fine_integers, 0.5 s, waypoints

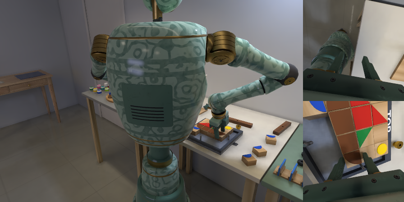R 203 -285 49, 23 -14 -96, 82 -51 27, 50. L 273 125 86, 1 1 -100, 81 -58 1, 49. Base. Camera -774 -186 628, 89 25 -38, 25 -97 -4
20301,-28496,4888,25313,14084,2006,4955,27302,12504,8588,-27949,-14343,-202,4893,0,0,0

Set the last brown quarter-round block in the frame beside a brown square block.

19916,-28356,5870,25778,14355,1502,4890,27292,12531,8585,-27952,-14345,-202,4949,0,-1,1
